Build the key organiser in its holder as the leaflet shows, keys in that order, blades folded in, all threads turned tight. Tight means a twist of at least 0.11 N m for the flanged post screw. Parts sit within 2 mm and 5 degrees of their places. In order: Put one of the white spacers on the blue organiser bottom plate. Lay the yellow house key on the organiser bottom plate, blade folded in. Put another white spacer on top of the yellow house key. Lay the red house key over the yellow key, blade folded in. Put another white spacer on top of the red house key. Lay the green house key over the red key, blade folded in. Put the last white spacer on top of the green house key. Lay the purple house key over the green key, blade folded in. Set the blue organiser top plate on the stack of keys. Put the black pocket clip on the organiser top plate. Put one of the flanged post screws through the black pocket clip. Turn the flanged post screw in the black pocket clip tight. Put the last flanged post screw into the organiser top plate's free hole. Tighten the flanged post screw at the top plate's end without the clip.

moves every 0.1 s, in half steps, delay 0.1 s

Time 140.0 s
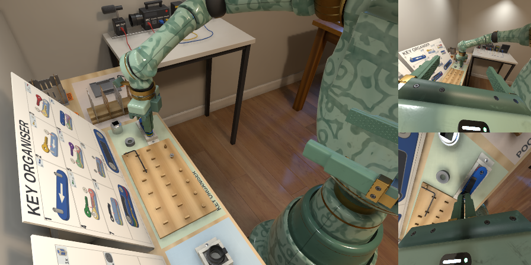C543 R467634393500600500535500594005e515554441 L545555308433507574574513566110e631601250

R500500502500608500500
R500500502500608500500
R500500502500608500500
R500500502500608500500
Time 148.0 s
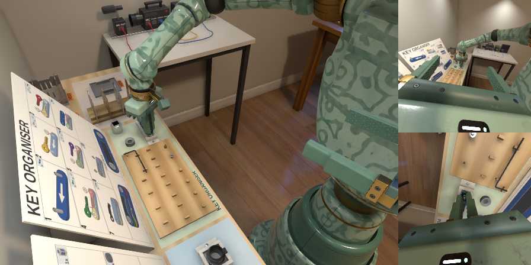C543 R467635392500600500443500418010e514552441 L545555308433507574574513566110e631601250

R500498500500602500500
R500498500500580500500
R502500500500538502500
hold
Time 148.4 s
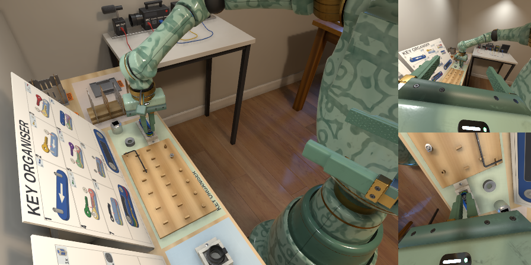C543 R467635392500600500405500469010e513551441 L545555308433507574574513566110e631601250

R502500502500500500500
R500500500500500500490
hold
hold
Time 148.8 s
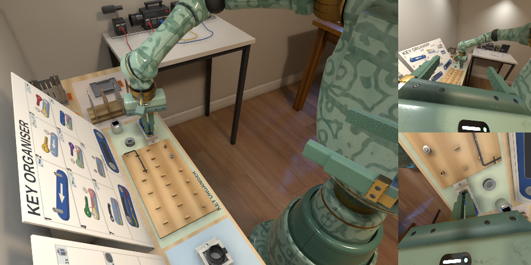C543 R467635392499600500405500470005e514551441 L545555308433507574574513566110e631601250

hold
R500498500500476500500e498494498
R500498500500436500500
R500498500500410500500
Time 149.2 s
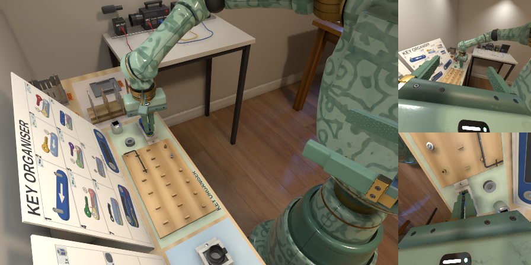C543 R467635392500600500410500457005e513551441 L545555308433507574574513566110e631601250

R500500502500402500500
R500500502500400500500
R500498500502400500500
R500498500502400500500
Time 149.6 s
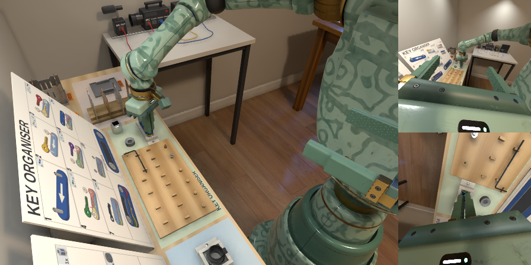C543 R467635393500600499463499407005e514552441 L545555308433507574574513566110e631601250

R500500500500400500500
R500500500500398500500
R500500500500400500500e498498498
R500500500500400500500
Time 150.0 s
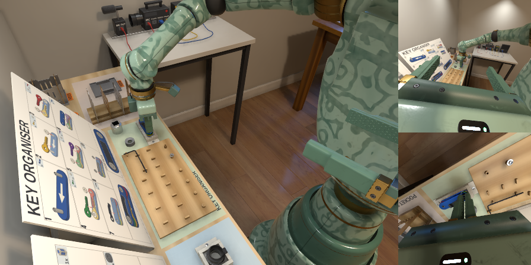C543 R467635393500600500537500407005e514553441 L545555308433507574574513566110e631601250

R502498500500400500500
R502498500502400500500
R500498500502400500500
R500500500500398500500
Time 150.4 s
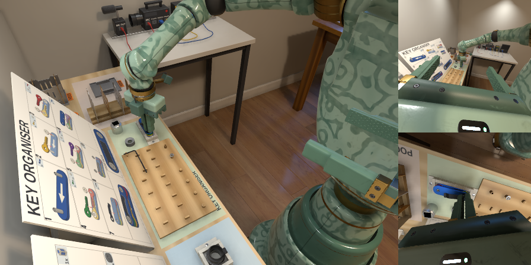C543 R467635393500600500591500458005e514553441 L545555309433507574574513566110e631601250

R500500500500400500500
R502498500500400500500
R502498500500400500500
R502498500500400500500
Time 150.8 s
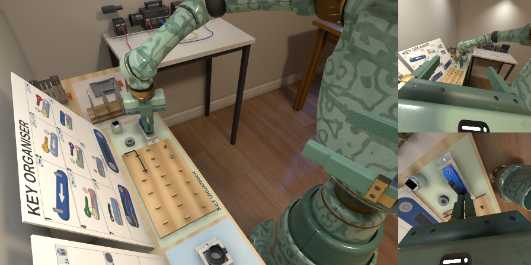C543 R467635393500600500595500533005e515554441 L545555308433507574574513566110e631601250

R502498500500400500500e498498498
R502498500500400500500
R502498500500400500500
R502500500502422500500
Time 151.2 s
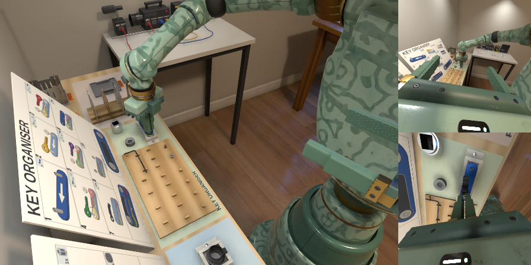C543 R467635393500600500546500589005e515554441 L545555308433507574574513566110e631601251

R502500500502464500500
hold
hold
R502498502500500498510
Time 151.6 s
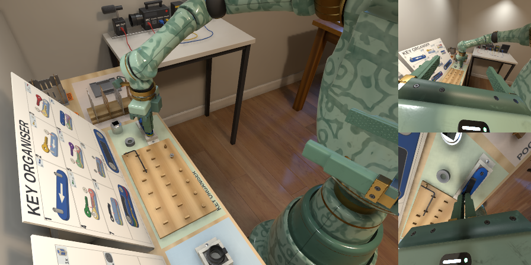C543 R467635393500600501522499598005e515555441 L545555308433507574574513566110e631601251

R502498502500500498505
hold
hold
R500500500500506500500
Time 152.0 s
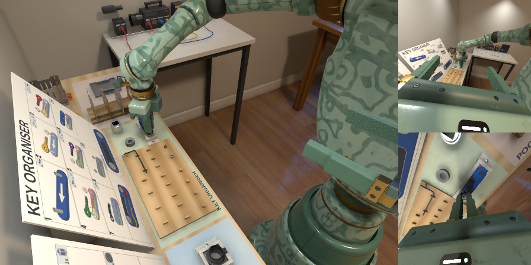C543 R467635393500600500522499598010e515555441 L545555308433507574574513566110e631601251

R500498500500530502500
R500496500500558502500
R500496500498570500500
R500496500498572500500
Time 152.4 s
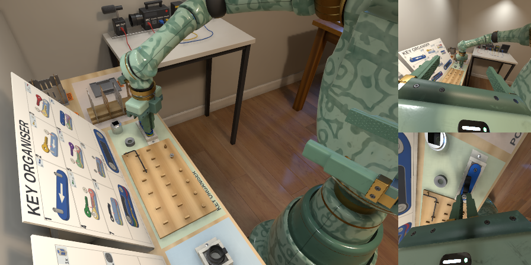C543 R467634393500600500549500587010e515555441 L545555308433507574574513566110e631601250

R502498500500572500500
R502498500500566500526
R498500504500542500500
R495500510
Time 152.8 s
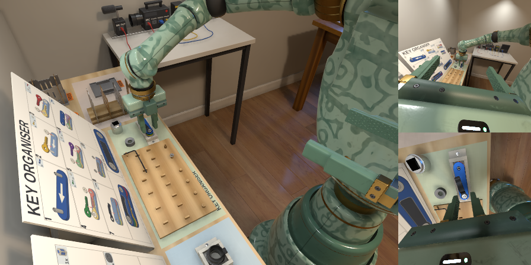C543 R467634393500600500585500553036e515554442 L545555308433507574574513566110e631601251

R491500517500502500500
R490498521
R491500519
R493500513500500500500
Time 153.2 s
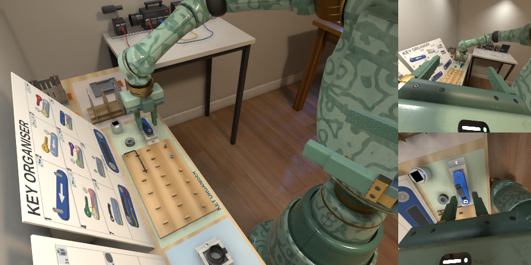C543 R465634396500600500587500550036e515554442 L545555308433507574574513566110e631601250

R496502506
R498504502
R500504500
R502504500
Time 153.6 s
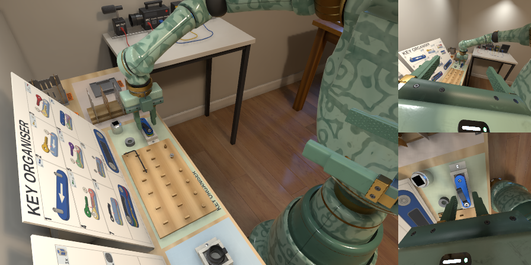C543 R464635398500600500587500550036e515554442 L545555308433507574574513566110e631601251

hold
R500500500
R500498500500500500486
hold
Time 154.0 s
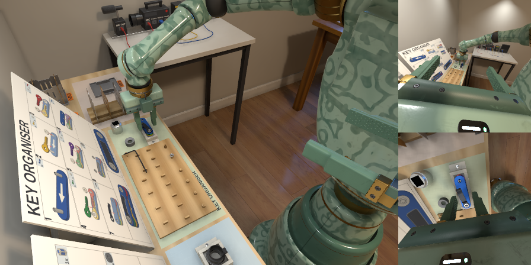C543 R464635398500600500587500550036e515554442 L545555308433507574574513566110e631601250

hold
hold
R500500500500500500488
hold
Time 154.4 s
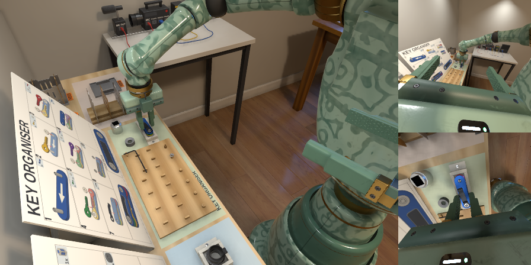C543 R464635398500600500587500550012e515554442 L545555308433507574574513566110e631601250

R500500500500500500507
hold
hold
hold
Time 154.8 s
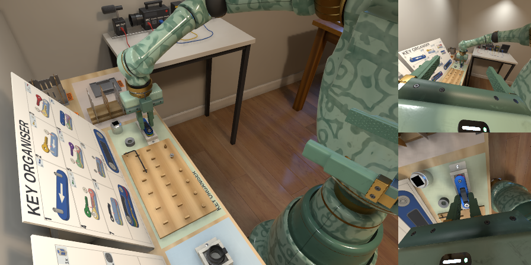C543 R464635398500600500587500550019e515555442 L545555308433507574574513566110e631601251

R502498500
R502494500
R502490500500500500491
R504492496
R505496490e496492498
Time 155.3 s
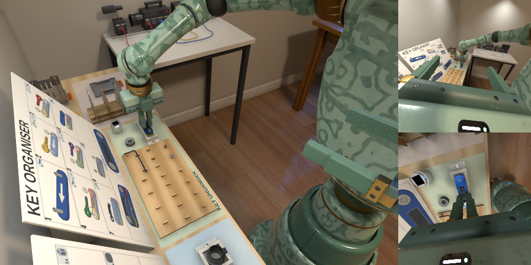C543 R464634397500600500587500550009e515554443 L545555308433507574574513566110e631601250

R509498483
R511498481
R511498483
R509500487
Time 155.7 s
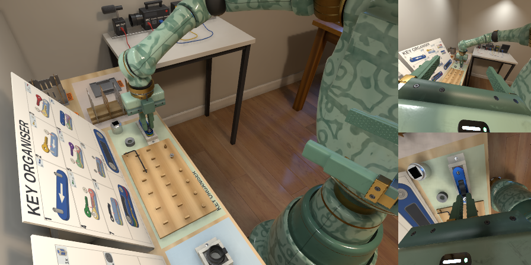C543 R466634394500600500587500550009e515553442 L545555308433507574574513566110e631602250

hold
R502500498
hold
hold
R500500500500456500500
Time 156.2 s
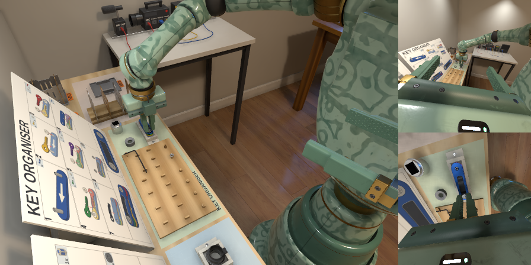C543 R467634393500600500587500550009e514553441 L545555308433507574574513566110e631602250

R500502500500410500500
R502502500500394500500
R502500500500392500500
R500498500500392500500
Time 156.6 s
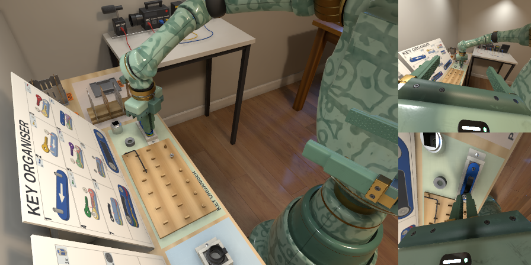C543 R467634393500600500540500592009e515554441 L545555308433507574574513566110e631602250

R500498500500392500500
R500500500500392500500
R502500502500392500500e500498500
R500500502500394500500
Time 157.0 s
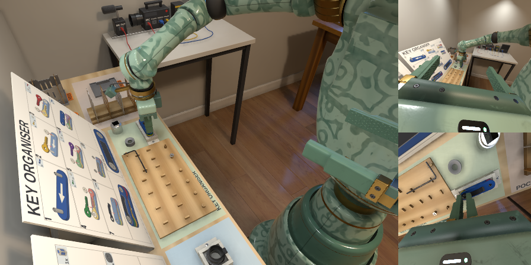C543 R467635393500600500460500592009e515556441 L545555308433507574574513566110e631602250

R500498500500400500500
R502500500500438500500
R500500500500478500500
hold
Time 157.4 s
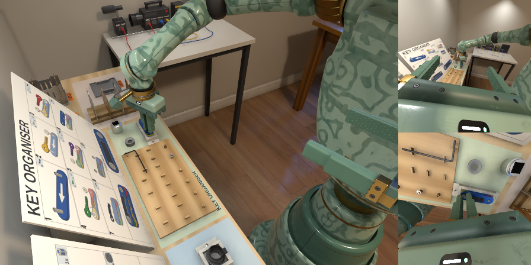C543 R467634393500600500416500555009e515556442 L545555308433507574574513566110e631601250

R500498500500502500491
hold
hold
hold
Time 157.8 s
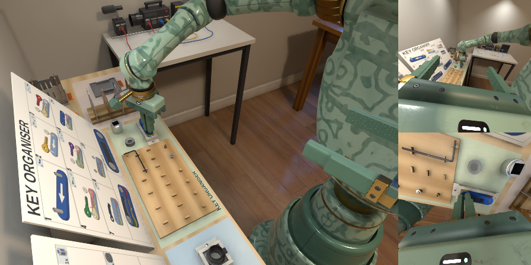C543 R467634393500600500416500555005e515556441 L545555308433507574574513566110e631601250

R502498500500508500500
R502500500500546502500
R500500500500586502500
R500498500500604500500
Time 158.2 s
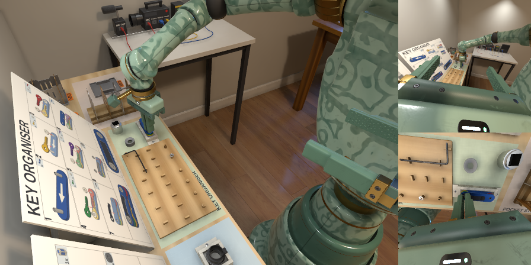C543 R467635393500600500432500573005e515556442 L545555308433507574574513566110e631601250

R500500500500608500500
R500500500500610500500
R502498502500610500500e496492498
R502500500500608500500
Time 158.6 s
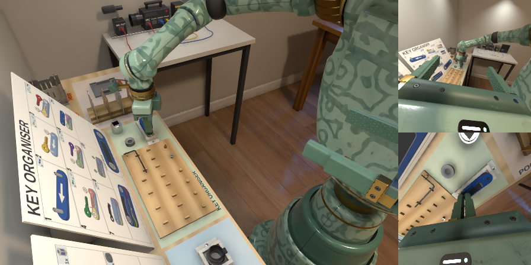C543 R467635393500600500508500600005e515556441 L545555308433507574574513566110e631601250

R500500500500610502500
R502500500500610500500
R502498500498610500500
R500500500500608500500
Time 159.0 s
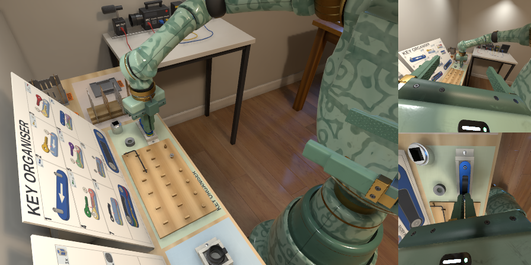C543 R467635393500600500579500561005e515554441 L545555308433507574574513566110e631601250

R500500500500608500500
R502500500500610500500e496490498
R502500500500610500500
R500500500500610500500
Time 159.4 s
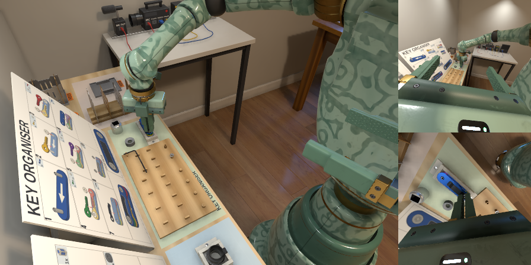C543 R467635393500600500599500483005e514553441 L545555308433507574574513566110e631601250

R500500500500608500500
R500500500498610500500
R500500500498610502500
R502500500500610500500
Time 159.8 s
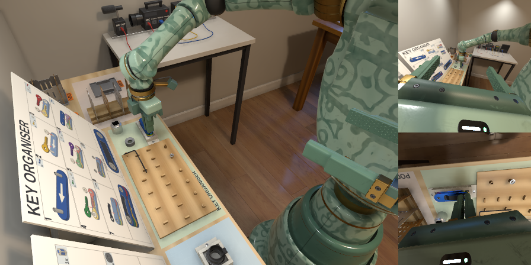C543 R467635393500600500554500416005e514553441 L545555308433507574574513566110e631601250

R502500500500610500500
R500500500500610500500
R500500500498608500500e496492498
R502500500498610500500
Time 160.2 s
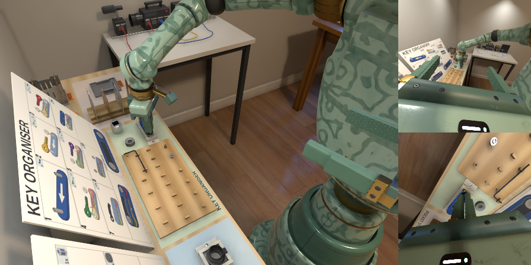C543 R467635393500600500474500403005e514552441 L545555308433507574574513566110e631601250

R502500500500610500500
R502500500500610500500
R500500500500602500500
R500500500500562500500
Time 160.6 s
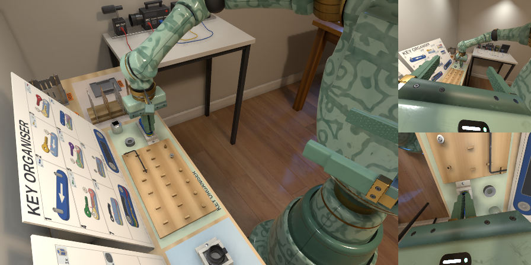C543 R467635392500600500411500454005e513551441 L545555308433507574574513566110e631602250

R500500500500522500500
hold
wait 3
R502502502
hold
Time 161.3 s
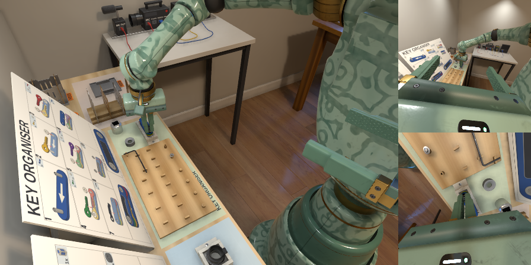C543 R467635392500600500404500471005e513551441 L545555308433507574574513566110e631602250

hold
R502502500500500500510
R502502500500500500506
hold
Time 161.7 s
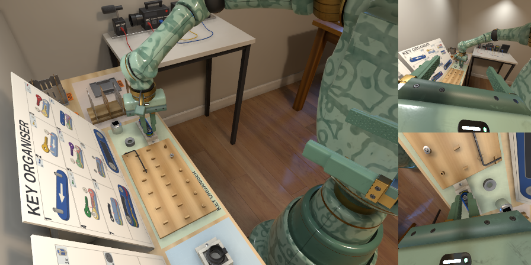C543 R467635392500600500404500471015e513551441 L545555308433507574574513566110e631602250

hold
R500498500500488500500
R502498500500468500500
R502498500500454500500
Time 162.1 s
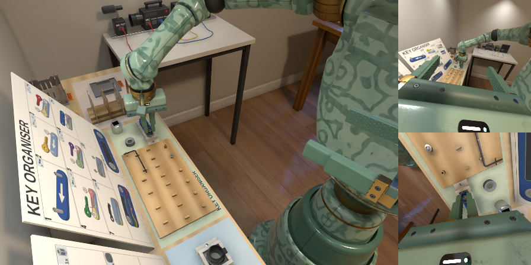C543 R467635392500600500407500464011e513551441 L545555308433507574574513566110e631602250

R502496500500448500500
R504498500500436500500
R504498500500416500500
R504498500500402500500e500496500
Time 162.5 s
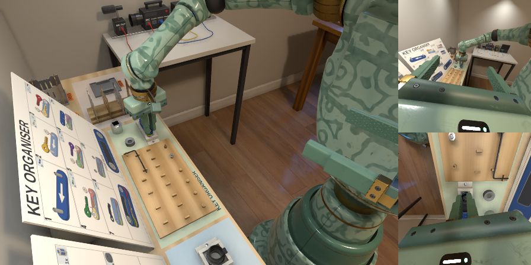C543 R468635392500600500432500427011e514552441 L545555308433507574574513566110e631602250

R504498500502396500500
R502498498502396500500
R502500500500396500500
R500500500500398500500
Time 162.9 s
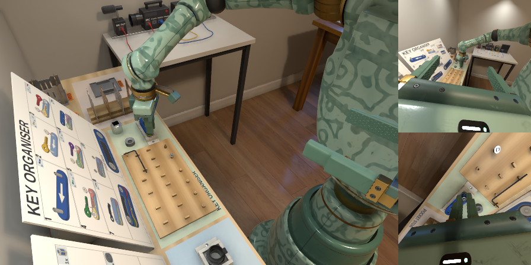C543 R468634392500600500504500400011e514552441 L545555308433507574574513566110e631601251

R502500500500396500500
R502498498500396500500
R502500498500396500500
R502500498502396500500
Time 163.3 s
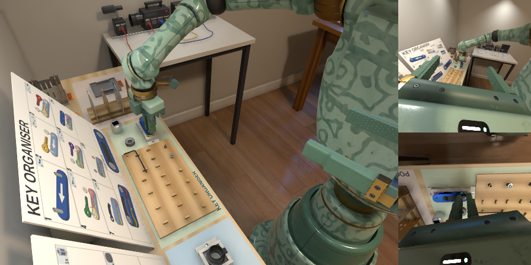C543 R468634392500600500573500432012e515553442 L545555309433507574574513566110e631601251

R502500498502396498500
R504500498500396498500e498498498
R504500500500396498500
R502500500500396500500
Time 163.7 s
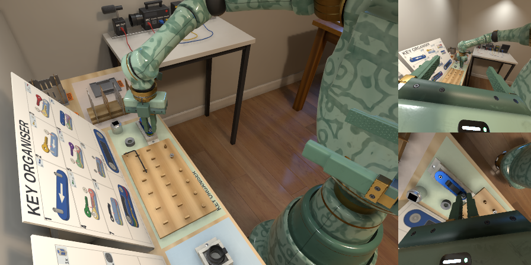C543 R468634392500600500600500505011e514553441 L545555308433507574574513566110e631601250

R500502500500396500500
R500500502500398500500
R502500502500396500500
R502500500500418500500
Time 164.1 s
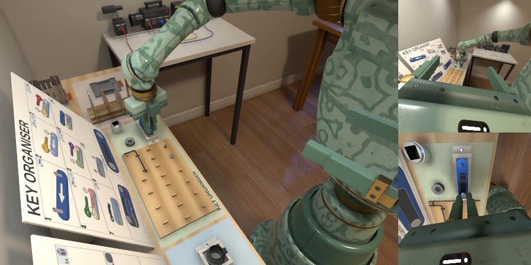C543 R468635392500600500567500574011e515554442 L545555308433507574574513566110e631601250

R500502500500458500500
R500504500
R500504500
hold
